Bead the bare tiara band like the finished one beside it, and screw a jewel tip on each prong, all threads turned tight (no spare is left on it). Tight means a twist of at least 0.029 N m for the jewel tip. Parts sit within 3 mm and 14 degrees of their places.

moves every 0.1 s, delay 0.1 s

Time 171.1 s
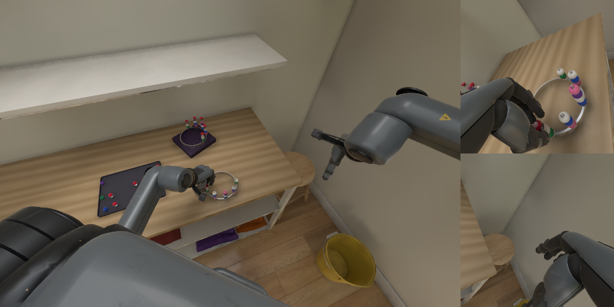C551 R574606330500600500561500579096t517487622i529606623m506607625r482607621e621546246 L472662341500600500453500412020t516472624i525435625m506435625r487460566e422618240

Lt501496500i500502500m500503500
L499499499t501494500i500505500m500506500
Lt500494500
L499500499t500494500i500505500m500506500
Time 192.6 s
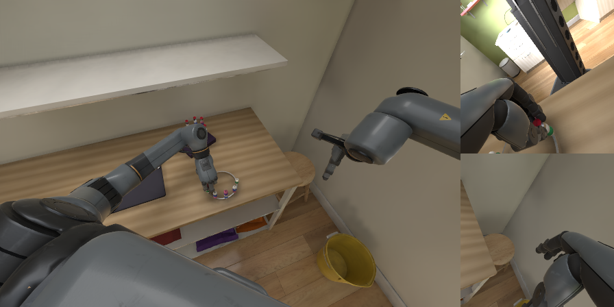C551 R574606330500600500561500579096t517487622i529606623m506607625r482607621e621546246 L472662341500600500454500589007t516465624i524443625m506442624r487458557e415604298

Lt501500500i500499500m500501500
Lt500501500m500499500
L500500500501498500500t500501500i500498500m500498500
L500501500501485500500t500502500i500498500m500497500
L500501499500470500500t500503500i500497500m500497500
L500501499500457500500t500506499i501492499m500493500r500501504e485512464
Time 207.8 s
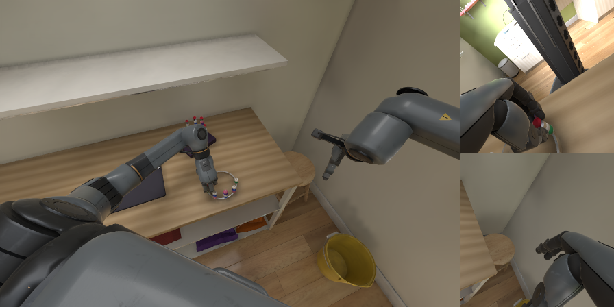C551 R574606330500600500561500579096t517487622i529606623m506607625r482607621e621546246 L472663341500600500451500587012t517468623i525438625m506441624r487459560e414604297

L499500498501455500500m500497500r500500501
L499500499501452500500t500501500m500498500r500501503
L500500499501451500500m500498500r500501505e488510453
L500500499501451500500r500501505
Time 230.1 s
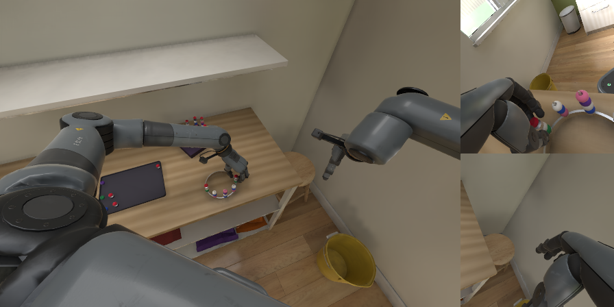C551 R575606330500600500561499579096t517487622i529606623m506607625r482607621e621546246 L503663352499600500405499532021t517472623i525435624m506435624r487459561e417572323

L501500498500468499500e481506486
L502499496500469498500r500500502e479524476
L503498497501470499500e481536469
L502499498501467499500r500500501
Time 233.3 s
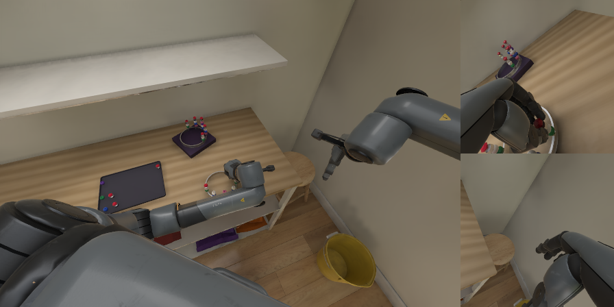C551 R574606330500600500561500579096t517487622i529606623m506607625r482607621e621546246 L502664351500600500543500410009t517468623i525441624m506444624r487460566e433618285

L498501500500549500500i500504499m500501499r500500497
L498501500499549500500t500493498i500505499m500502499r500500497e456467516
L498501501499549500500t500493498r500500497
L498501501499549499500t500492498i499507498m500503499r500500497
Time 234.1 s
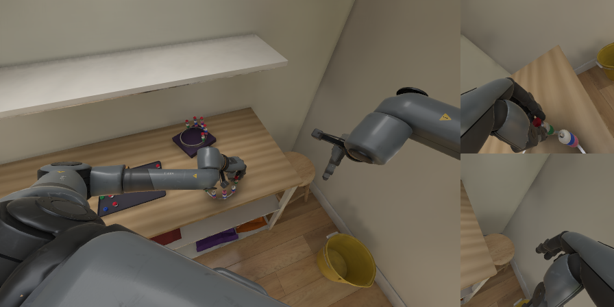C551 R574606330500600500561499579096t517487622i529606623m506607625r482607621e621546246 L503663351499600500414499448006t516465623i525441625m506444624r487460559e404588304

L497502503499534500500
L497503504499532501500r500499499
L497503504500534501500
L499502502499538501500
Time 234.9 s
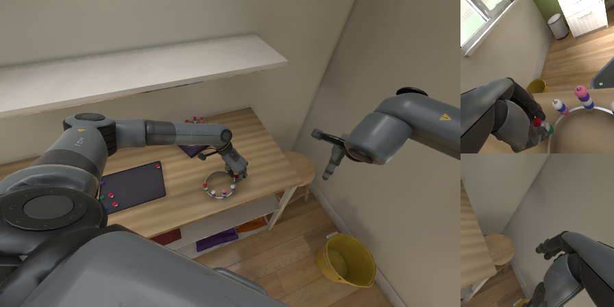C551 R574606330500600500561499579096t517487622i529606623m506607625r482607621e621546246 L503663352500600501418500557006t516465623i525441625m506445624r487458557e421574324

L502501500499532501500
L501501500499518501500
L501501500
L501501500500501501500
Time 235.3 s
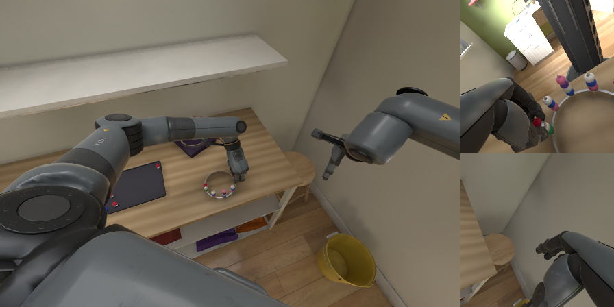C551 R574606330500600500561500579096t517487622i529606623m506607625r482607621e621546246 L503662352501600500453500588006t516466623i525441625m506445624r487458557e432577327

hold
Lt501495498i500504498m500502499r500499500
Lt500498500i500501500m500501500r500499500
L500500500t500501500i500499500m500499500r500501500
Lt500501500i500499500m500498500r500501500
L500501500500496500500t500502500i500498500m500497500
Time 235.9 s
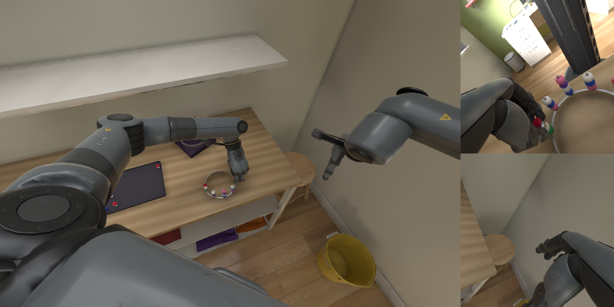C551 R574606330500600500561500579096t517487622i529606623m506607625r482607621e621546246 L503662352500600500454500589008t517467623i525440625m506445624r486457557e433577327

L500502500500484500500t500502500i500497500m500497500e487498497
L499503500500470500500t500505500i500495500m500493500r500500502
L498502499500457500500t500503500m500494501r500501505e463493489
L498500499501451499500m500495501r500502506
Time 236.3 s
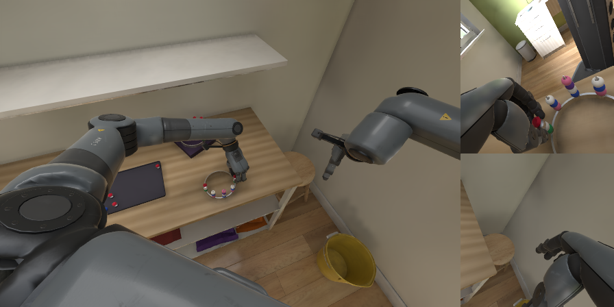C551 R574606330500600500561500579096t517487622i529606623m506607625r482607621e621546246 L503663352499600500434500575014t516469623i525437625m506440624r487458557e427577325

L498499499501455499500r500502506
L499499498500462499500r500500505e476487491
L501499498500465499500m500499500e479493489
L502499498500467499500e480509483
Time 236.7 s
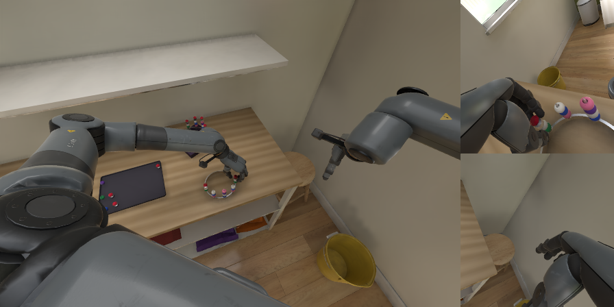C551 R575606330500600500561499579096t517487622i529606623m506607625r482607621e621546246 L502664352499600500402499517020t516471623i525434625m506436625r487460564e413571321

L502499497500469499500r500500501
L502499498501468499500e483536468
L501499498501464499500
L500500499501457500500
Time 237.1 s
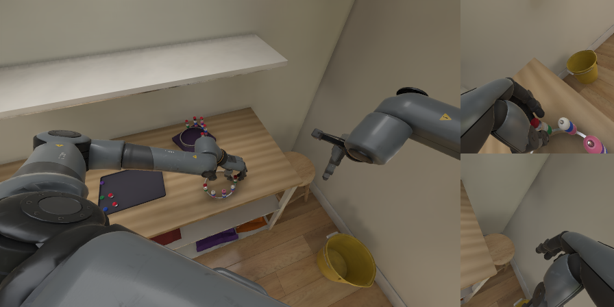C551 R574606330500600500561500579096t517487622i529606623m506607625r482607621e621546246 L502663351499600499405499468020t516471623i525434625m506435625r487460566e405580311

L500499500501451500500
L500499501501447500500
L500499501501445501500
L500499500501445501500e543541476
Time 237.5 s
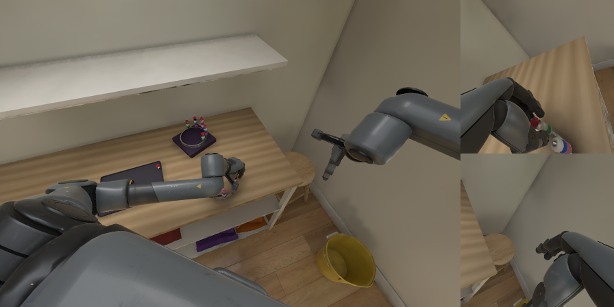C551 R574606330500600500561500579096t517487622i529606623m506607625r482607621e621546246 L502663351501600499449499414021t516471623i525434625m506435625r487460566e408602293

L501499500501445501500
L501500500501445501500e557527488
L501499499500449501500
L501499499500457501500
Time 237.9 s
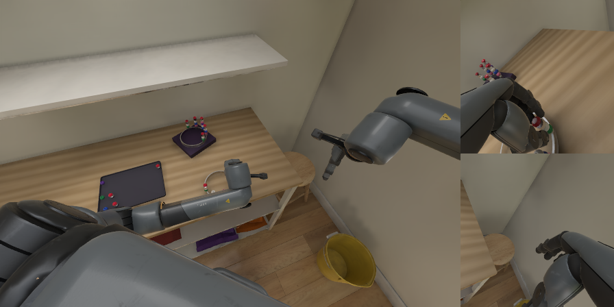C551 R574606330500600500561500579096t517487622i529606623m506607625r482607621e621546246 L502663351501600500529499404021t516471623i525434625m506435625r487460566e428617285

L501500499500469502500
L501500499500485502500
L500500499i500501500
hold
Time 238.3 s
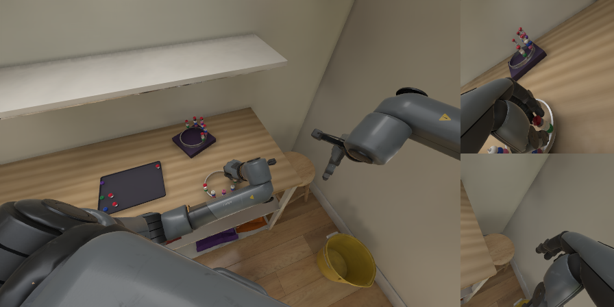C551 R574607330500600500561500579096t517487622i529606623m506607625r482607621e621546246 L502663351500600500569500428021t516471623i525434625m506435625r487460566e444621283

hold
hold
hold
L500500500
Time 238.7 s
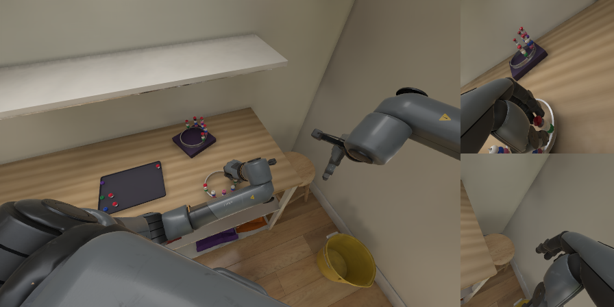C551 R574606330500600500561500579096t517487622i529606623m506607625r482607621e621546246 L502663350500600500569501428020t516471623i525435625m506435625r487460566e444621283

L499499502t500496500m500505500
L498499504
L498500503t500496500m500505500
Lt500496500m500505500
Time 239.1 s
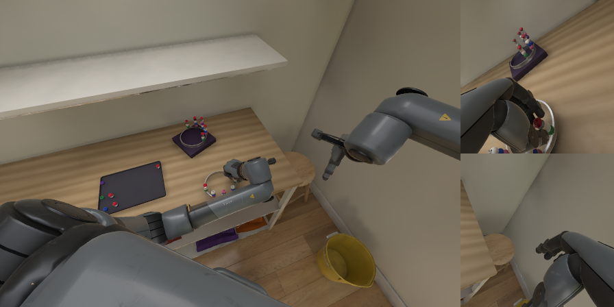C551 R574606330500600500561500579096t517487622i529606623m506607625r482607621e621546246 L502663351500600500569500428016t516469623i525435625m506438625r487460566e444620283

Lt500496500m500505500
Lt500501500m500505500
Lt501499500i500501500m500501500
L500501500499502500500t501495498i500503499m500502498
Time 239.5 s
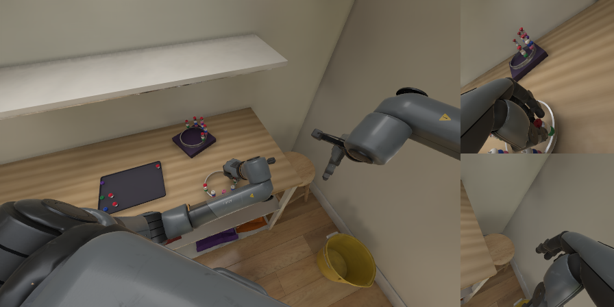C551 R574606330500600500561500579096t517487622i529606623m506607625r482607621e621546246 L501663352500600500569501428012t516467624i525435625m506443625r487460566e444620283

L500501500499514500500t501490497i500505499m500503498r500500497e483498503
L500501500500527500500t500492498i500503499
L499501500500538500500r500500497
L498501500500545499500i500502499m500504498r500500497e449484507
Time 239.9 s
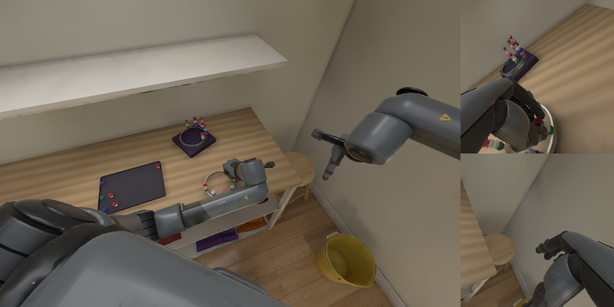C551 R574606330500600500561500579096t517487622i529606623m506607625r482607621e621546246 L501663352499600500553500415007t517464623i525438624m506443624r487460564e437619284

L498502500500548499500t500493498m500505498r500500497
L499502500499549500500
L499502500499549500500i500503500r500500497e458467518
L500502500499549500500t499493498
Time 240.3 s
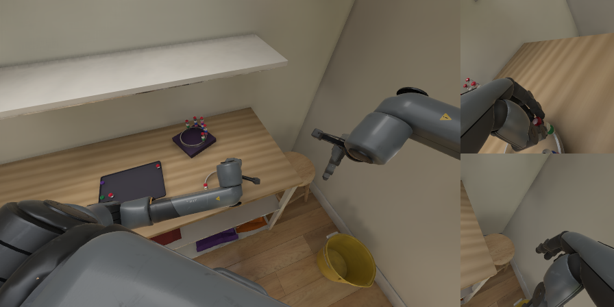C551 R574606330500600500561500579096t517487622i529606623m506607625r482607621e621546246 L502663352499600500484500401006t517464623i525438624m506443624r487460561e416611288

L500502500499549500500r500499497
L500503500499548499500
L499503501499544499500
L499503501499540500500r500499499
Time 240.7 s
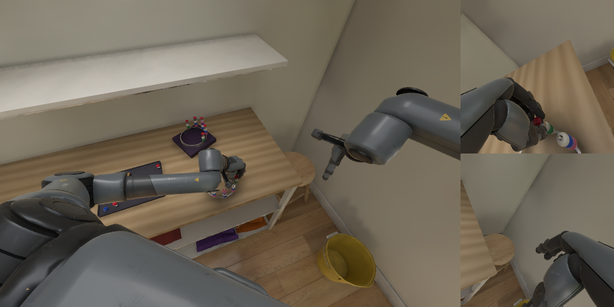C551 R574606330500600500561499579096t517487622i529606623m506607625r482607621e621546246 L502663352499600500421500438006t517464623i525439624m506443624r487459558e405593301

L499503501499537500500
L498503502499535500500
L498503502499533501500
L498503502499535501500
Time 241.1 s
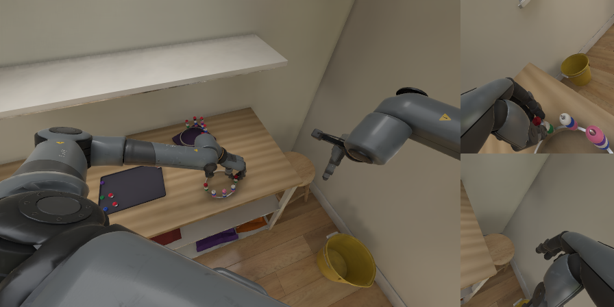C551 R574606330500600500561499579096t517487622i529606623m506607625r482607621e621546246 L502663353500600500400500492006t517464623i525439624m506444624r487458557e408574316

L500503501499541501500
L500503500499545501500
L500502500499547501500
L500502499499546501500
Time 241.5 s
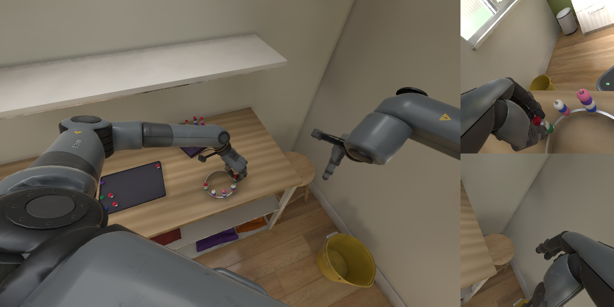C551 R574606330500600500561499579096t517487622i529606623m506607625r482607621e621546246 L502663353500600501413500549006t517463623i525438624m506443624r487458557e419575323

L500502499499540501500
L500502499499530501500
L500502499499515501500
hold
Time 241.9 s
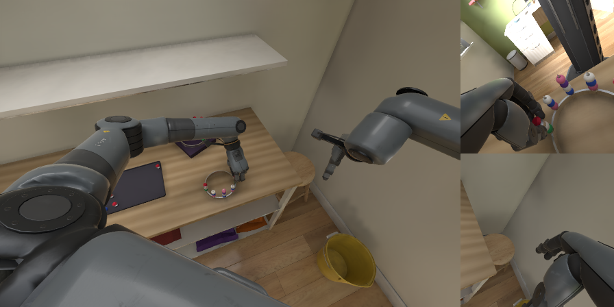C551 R574606330500600500561500579096t517487622i529606623m506607625r482607621e621546246 L503663353501600500455500589006t517464623i525439624m506444624r487458557e433578327

L499502499500501501500
hold
Lt499496499i500502499m500502499
L499501499t500499500i500501500m500501500
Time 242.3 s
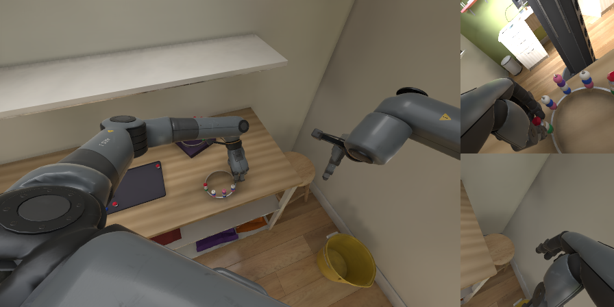C551 R574606330500600500561500579096t517487622i529606623m506607625r482607621e621546246 L503663353501600500459500591006t517464623i525439624m506444624r487458557e434578327

Lt500501500i500499500m500499500
L500501500t500501500i500498500m500498500
L500501500500494500500t500502500i500497500m500497500
L500502500500480500500t500502500i500497500m500497500
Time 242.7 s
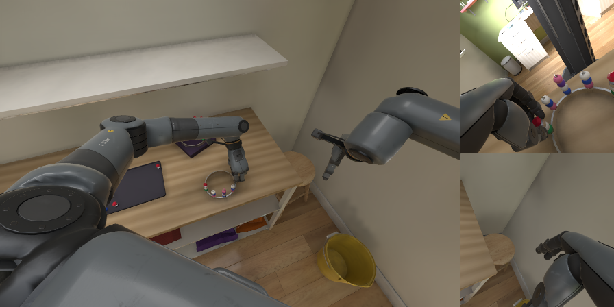C551 R574606330500600500561500579096t517487622i529606623m506607625r482607621e621546246 L503663353500600500459500591009t517466623i525438624m506442624r487458557e434578327

L500503500500465500500t500504500i500496500m500496500e472497493
L499502500500453500500i500498500m500495500r500501502
L498500500500449499500t500503500r500501505
L499498500501455499500i500501500r500500506e466488488
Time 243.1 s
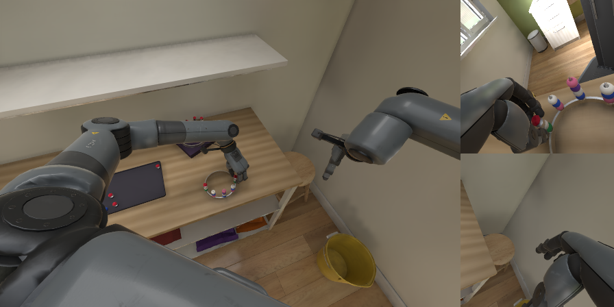C551 R574606330500600500561500579096t517487622i529606623m506607625r482607621e621546246 L503664353499600500421499561017t516469623i525434624m506438624r487458557e423577323

L500499499501462499500t500501500r500501506
L501500499500465499500t500501500m500499500r500501505
L501500498500466499500e480510482
L502498498500466499500
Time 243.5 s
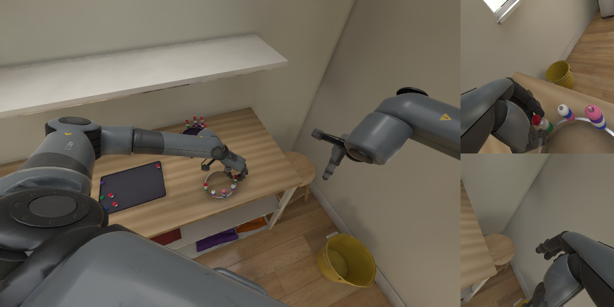C551 R574606330500600500561500579096t517487622i529606623m506607625r482607621e621546246 L502664353499600500400499503019t516471623i525435624m506436624r487460564e411573319

L501499498500465499500r500500501
L501499498501461499500
L501499499501455500500
L500499501501449500500
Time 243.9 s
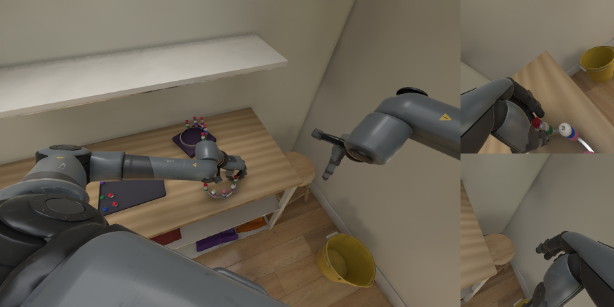C551 R574606330500600500561500579096t517487622i529606623m506607625r482607621e621546246 L503664352500600498413499451020t516471623i525435624m506435624r487460566e405586306

L500499501502445500500
L499499501501443501500e536546470
L499499501501443501500
L500499501501443501500e555533485
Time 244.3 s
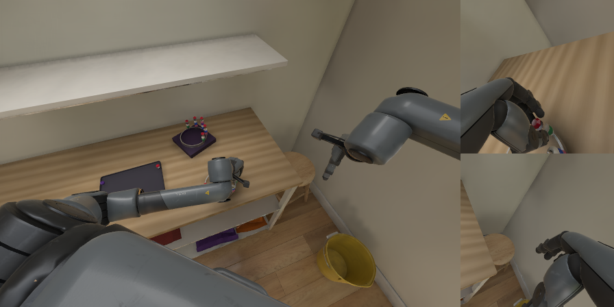C551 R574606330500600500561500579096t517487622i529606623m506607625r482607621e621546246 L502664352501600499476499403020t516471623i525435624m506435624r487460566e414608290

L501500499500443501500
L501499499500447502500e559517494
L501499499500455502500
L500499499500470501500
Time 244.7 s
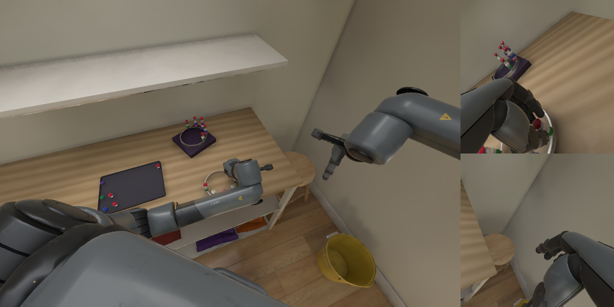C551 R574606330500600500561500579096t517487622i529606623m506607625r482607621e621546246 L502663352501600500556499417020t516471623i525435624m506435624r487460566e437619285

L500500498499486501500
hold
hold
hold
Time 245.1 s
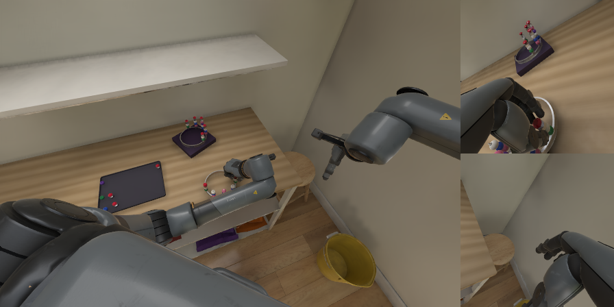C551 R574606330500600500561500579096t517487622i529606623m506607625r482607621e621546246 L502663352500600500577500436020t516471623i525435624m506435624r487460566e447620284

L499500500t500496500i500503500m500504500
hold
Lt500496500i500504500m500504500
L499501500t500496500i500504500m500504500
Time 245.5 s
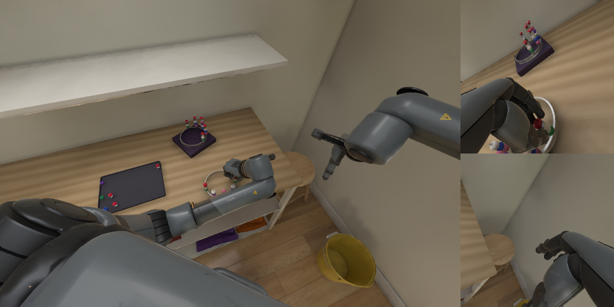C551 R574606330500600500561500579096t517487622i529606623m506607625r482607621e621546246 L502663352500600500577500436015t516469623i525437624m506438624r487460566e447620284

Lt500496500i500504500m500504500
Lt500501500i500504500m500504500
Li500499500m500504500
L500500500500503500500m500505500
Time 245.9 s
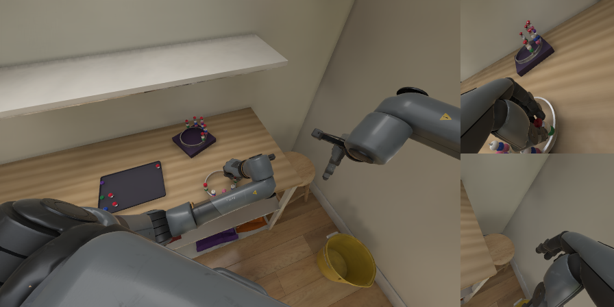C551 R574606330500600500561500579096t517487622i529606623m506607625r482607621e621546246 L502663352500600500577500436010t516467624i525440625m506442624r487460566e447620284

L500501500500514500500m500505500
L500501500500528500500t501495499i500503499m500501499
L499501501500540500500t501493498i500504499r500500498e454491506
L499501500500547500500t501494499m500499499r500500497
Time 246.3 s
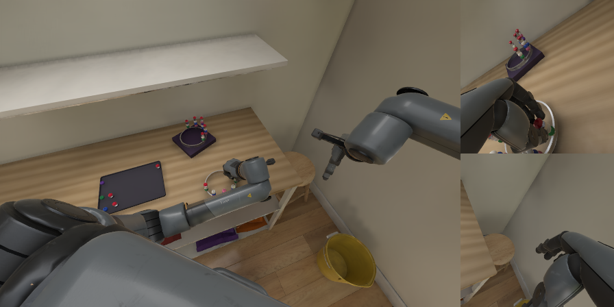C551 R574606330500600500561500579096t517487622i529606623m506607625r482607621e621546246 L501664352500600500561500420009t516468623i525439624m506446625r487460566e440620284

L499500500500550500500t501494498i500504499m500500499
L499501500500551500500t501494498i500505499m500501499r500500497e448472512
L499501500499551499500t501493498m500502499r500500497
L499501500499551499500t501493498i499507498
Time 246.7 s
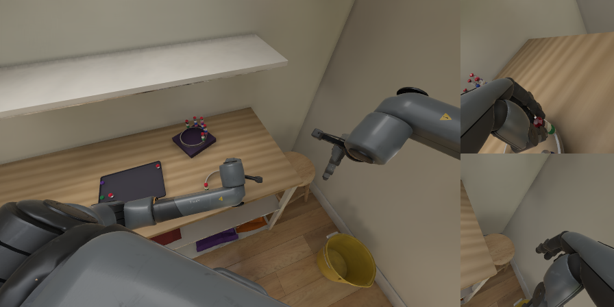C551 R574606330500600500561500579096t517487622i529606623m506607625r482607621e621546246 L502664353499600500490500400007t517466623i525439625m506445623r487460563e418611289

L500501501499551499500t501492498m500502499r500500497
L500502500499551500500
L500502500499546500500i499508498r500499497
L499502501499540500500m500501500
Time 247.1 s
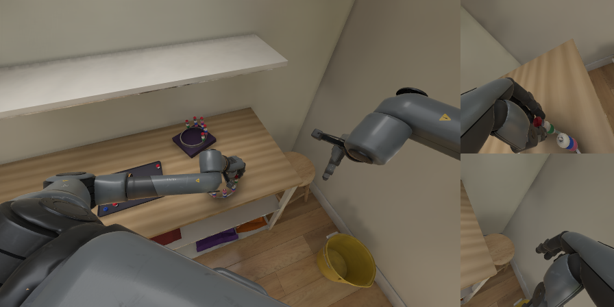C551 R574606330500600500561499579096t517487622i529606623m506607625r482607621e621546246 L502664353499600500423499436005t516465623i525439625m506447623r487460560e405593301

L498502502499537500500r500499498
L497502502499534500500
L497502502499533501500
L498502502500534501500r500499499
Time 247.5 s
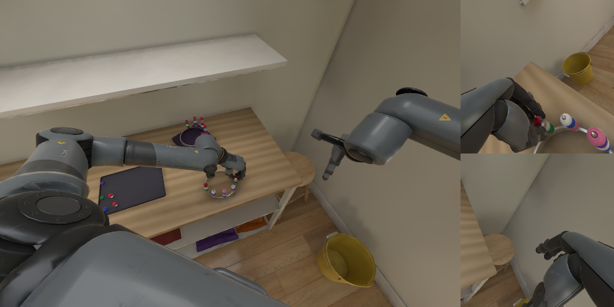C551 R574606330500600500561499579096t517487622i529606623m506607625r482607621e621546246 L502663353500600500401500489005t516464623i525439625m506447623r487459557e408575316

L500502501499540501500
L500502501499545501500
L501501500499549501500
L501501500499550501500
